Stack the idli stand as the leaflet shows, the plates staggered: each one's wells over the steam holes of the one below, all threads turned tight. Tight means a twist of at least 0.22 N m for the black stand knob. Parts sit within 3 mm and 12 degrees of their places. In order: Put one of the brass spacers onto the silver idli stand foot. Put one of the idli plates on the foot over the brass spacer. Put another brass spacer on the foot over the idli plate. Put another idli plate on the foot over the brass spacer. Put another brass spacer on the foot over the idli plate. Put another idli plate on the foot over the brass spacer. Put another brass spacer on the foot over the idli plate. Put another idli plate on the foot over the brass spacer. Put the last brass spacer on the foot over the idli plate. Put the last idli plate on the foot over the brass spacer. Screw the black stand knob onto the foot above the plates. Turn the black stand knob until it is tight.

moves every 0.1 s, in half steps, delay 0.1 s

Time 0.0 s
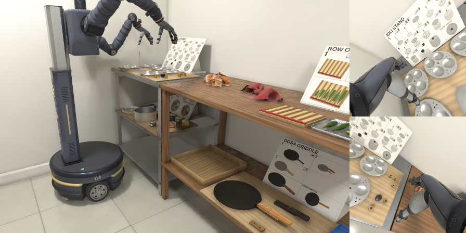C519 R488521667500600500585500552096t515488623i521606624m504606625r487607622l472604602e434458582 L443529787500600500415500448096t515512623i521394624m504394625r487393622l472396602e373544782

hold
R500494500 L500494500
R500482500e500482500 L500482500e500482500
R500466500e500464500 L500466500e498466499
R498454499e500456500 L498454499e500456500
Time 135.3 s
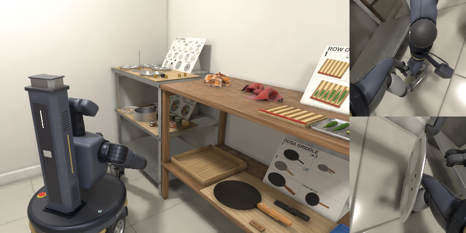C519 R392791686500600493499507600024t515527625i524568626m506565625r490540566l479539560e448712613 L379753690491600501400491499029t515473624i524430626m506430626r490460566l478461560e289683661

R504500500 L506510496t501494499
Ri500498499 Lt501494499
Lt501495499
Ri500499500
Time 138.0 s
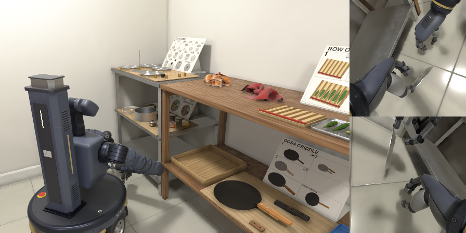C519 R412776659501600507513493599023t515528624i524566626m506565625r490540566l479539560e478711594 L386753691471596500404471500033t515477625i524430626m506430626r490460566l478461560e304681666

L526512504500500523500
L526514504500500523500
L525514503500500522500
L523514502498500521500
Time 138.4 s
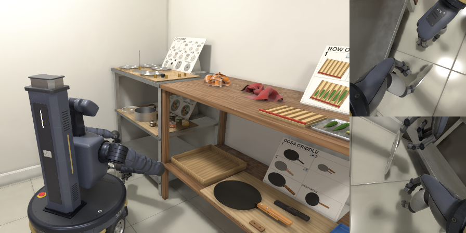C519 R412776658501600507513493599023t515528624i524566626m506565625r490540566l479539560e479711593 L392753692453589500411453500033t515478625i524430626m506430626r490460566l478461560e319679669

L521516502499500519500
L519514501500500517500t502491499
L513512501501500513500
L508512501500500511500
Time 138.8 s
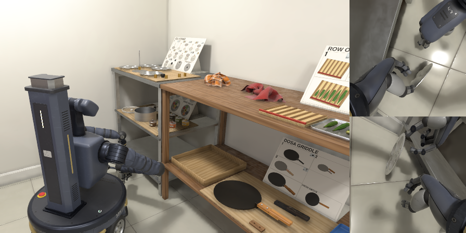C519 R412776658501600507513493599023t515528624i524566626m506565625r490540566l479539560e479711594 L396754693441581500419441500033t515477625i524430626m506430626r490460566l478461560e333679668

L504510500t502491498
hold
hold
hold
L497508497503504499500
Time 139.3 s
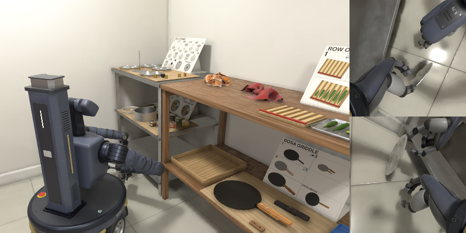C519 R412776659501600507513493599023t515528624i524566626m506565625r490540566l479539560e479711594 L397754693438578500422438499032t515476624i524430626m506430626r490460566l478461560e338679667

L497510497506508500500
L498510495511512500500
L497508492513516499500
L497508490515518499500t503492499
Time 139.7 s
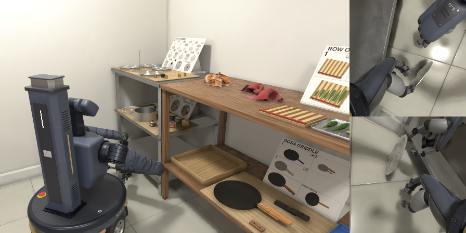C519 R412776659501600507513493599023t515528624i524566626m506565625r490540566l479539560e479711594 L397755693438578507422437501032t514477624i524430626m506430626r490460566l478461560e337678667

L497508490517520500500
L495508490518522498500
L495508490519520496500
L495508490519520496500
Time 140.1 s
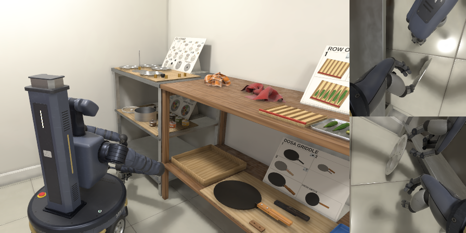C519 R412776658501600507513493599023t515528624i524566626m506565625r490540566l479539560e479711594 L397755692440575527423437504031t514476624i524430626m506430626r490460566l478461560e334676668

L495508492519520496500t504492499
L494508493514516497500e486490503
L496508494510512495500
hold
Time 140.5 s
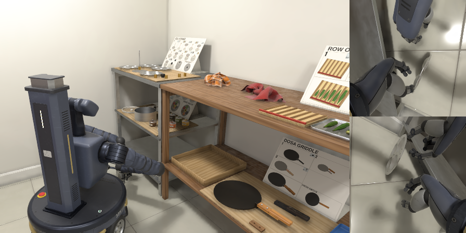C519 R412776659501600507513493599023t515528624i524566626m506565625r490540566l479539560e479711594 L396755691446571545422437507032t514477625i524430626m506430626r490460566l478461560e331674669

L496508499501502498500
Lt505492498
hold
hold
L499508497t506492499e486528497
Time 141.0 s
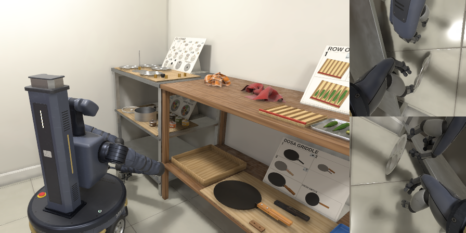C519 R412776658501600507513493599023t515528624i524566626m506565625r490540566l479539560e479711594 L396755691449571549422438507032t514477624i524430626m506430626r490460566l478461560e330674669

Le479558492
Le479570488
Le480568484
Le484566481
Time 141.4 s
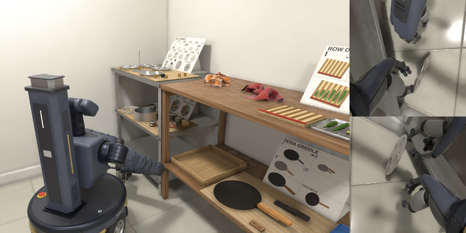C519 R412776658501600507513493599023t515528624i524566626m506565625r490540566l479539560e479711594 L397755691449571549422438507032t515477624i524430626m506430626r490460566l478461560e328683668

Le487566478
Le491568473
Le496566471
Lt506491499e500564468
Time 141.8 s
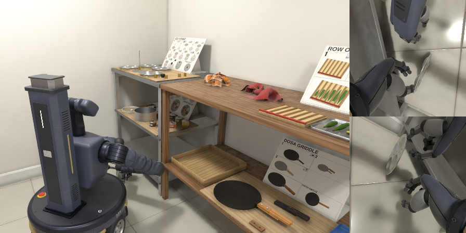C519 R412776658501600507513493599023t515528624i524566626m506565625r490540566l479539560e479711594 L396755691449571548422438507032t515477625i524430626m506430626r490460566l478461560e325696663

Le503562465
L496508499e503548469
Lt505490498e500526483
hold
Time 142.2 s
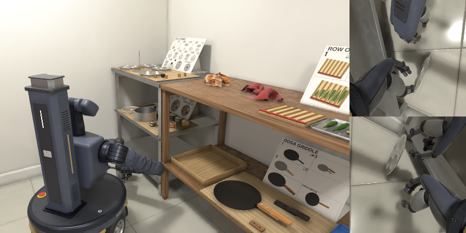C519 R412776659501600507513493599023t515528624i524566626m506565625r490540566l479539560e479711593 L396755691449571548422438507033t515478625i524430626m506430626r490460566l478461560e326708657

hold
hold
L498508499498496499500
L500508500496490500500
L500508500491484501500
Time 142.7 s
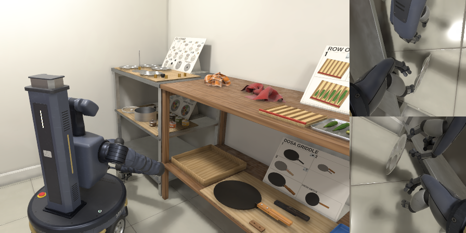C519 R412776658501600507513493599023t515528624i524566626m506565625r490540566l479539560e479711594 L396755691448571548422438507032t515477625i524430626m506430626r490460566l478461560e327709656

L501508503489480502500t505490498
L501508503489474502500
L504508501487470501500
L501508503485470501500
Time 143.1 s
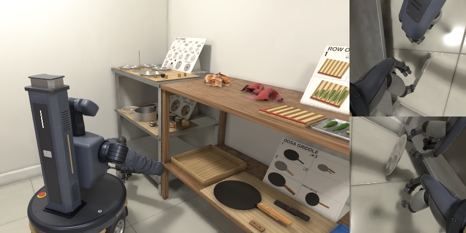C519 R412776658501600507513493599023t515528624i524566626m506565625r490540566l479539560e479711594 L397755691440572535423436499032t515477624i524430626m506430626r490460566l478461560e332708656

L500510504485468501500
L500510504485468499500
L499508504486468497500t503490498
L499508504486472497500
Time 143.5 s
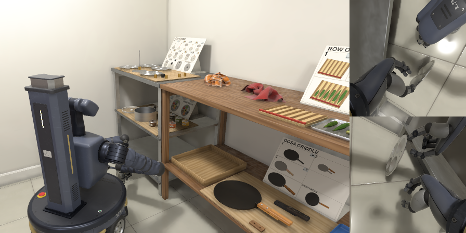C519 R412776659501600507513493599023t515528624i524566626m506565625r490540566l479539560e479711594 L397755692434574512425435488032t516477624i524430626m506430626r490460566l478461560e339706656

L499510504488476498500
L497510503491480496500
L496510500493484497500t502490499
L496510500
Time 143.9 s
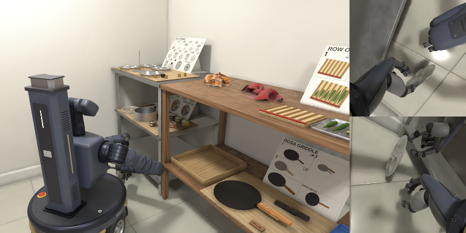C519 R412776658501600507513493599023t515528624i524566626m506565625r490540566l479539560e479711594 L397755692434575492428434479032t517477624i524430626m506430626r490460566l478461560e342705656

hold
L498508499501498498500t501489498
hold
L496510499t501490498
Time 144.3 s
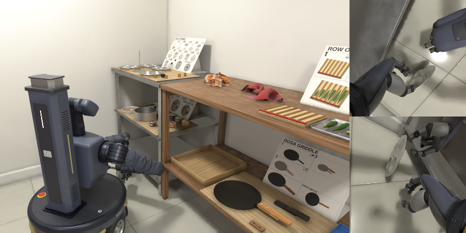C519 R412776658501600507513493599023t515528624i524566626m506565625r490540566l479539560e479711594 L397755692434575490428434478032t516477625i524430626m506430626r490460566l478461560e343705656

hold
hold
L496506499
L496502499
L497498501t501491498
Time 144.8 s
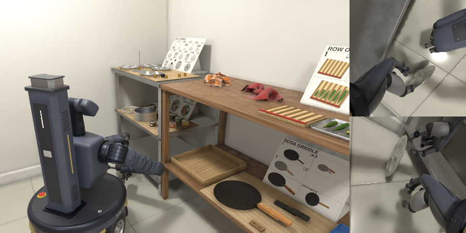C519 R412776658501600507513493599023t515528624i524566626m506565625r490540566l479539560e479711594 L397754692434575490428434478031t515476625i524430626m506430626r490460566l478461560e342705656

L497496501
L498496499t501495499
L498496499t500498499
Lt500501500
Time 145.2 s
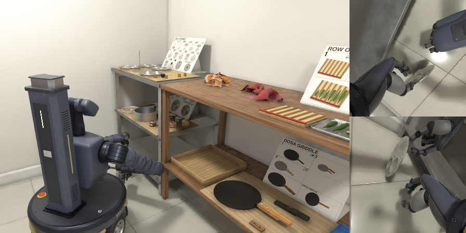C519 R412776658501600506513493599023t515528624i524566626m506565625r490540566l479539560e479711594 L397753691435575490428434478024t516468623i524430626m506430626r490460566l478461560e342705656

Lt499506501
Lt499507501
Lt499506501
hold
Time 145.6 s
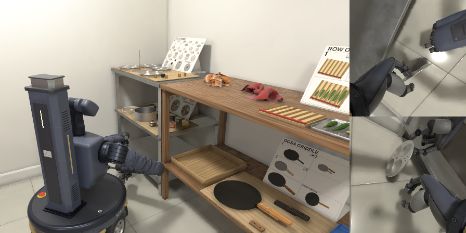C519 R412776658501600506513493599023t515528624i524566626m506565625r490540566l479539560e479711594 L397753692435575490428435478029t515474624i524430626m506430626r490460566l478461560e342705656

hold
L498500499500500496500t500499500i500503499m500502499
L497502501502500490500t501490498i500507498m500506498r500500498l501500499
L497504501503502482500t502476493i499513496m500512495r500500497l501500497
L498504499503502475500t504465486i498518494m499517493r500500497
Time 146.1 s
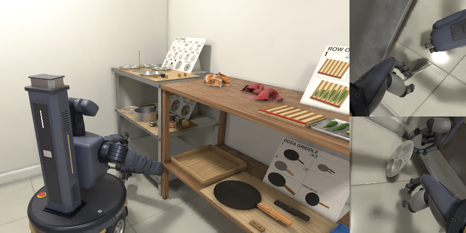C519 R412776658501600506513493599023t515528624i524566626m506565625r490540566l479539560e479711594 L397753692438578490425437477026t515473624i524433625m506432625r490460566l479461560e340706656

L496504500503500469500t503477490i498512496m499512495r500500497l501500497
L491506501505500465500t501489496i499507499m500506499r500500497l501500497
L490506498506502462500t499502502i500502501m500500502r500500497
L490506498505502459500t499509504i500499501m501496503r500500497l500500498
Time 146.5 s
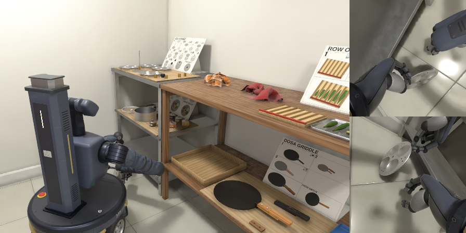C519 R412776658501600506513493599023t515528624i524566626m506565625r490540566l479539560e479711594 L397755692457590493413457476000t517452618i522443623m505444621r490460562l479461556e328712654

L489506500505500459500t499508504i500500501m500498503r500500497l500500498
L490506498505500459500t499517505i501492502m501492503r499499504l500500504
L490506498506500462500m500493502r499500506
L494504500504498478500m500495501
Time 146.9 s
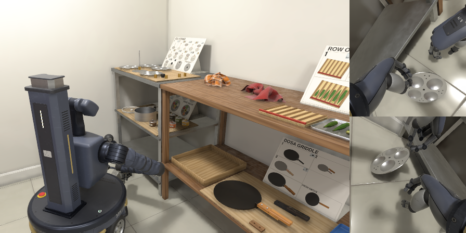C519 R412776658501600506513493599023t515528624i524566626m506565625r490540566l479539560e479711594 L396756692487599498404487476006t516462622i523441625m506440624r490460560l479461554e313720647

Lm500499500r500500502l500500502
Lr500499501
hold
hold
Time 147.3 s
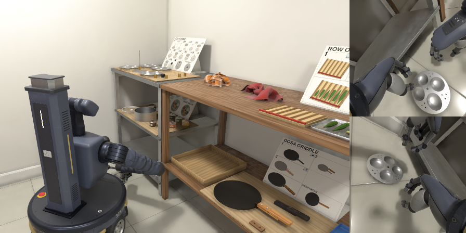C519 R412776658501600506513493599023t515528624i524566626m506565625r490540566l479539560e479711594 L395757692497600499403497475021t515471624i524435626m506435625r490460565l479461559e309722644

L498500499501500492500
L496500500502500484500
L494504500502500477500
L494506500504500474500
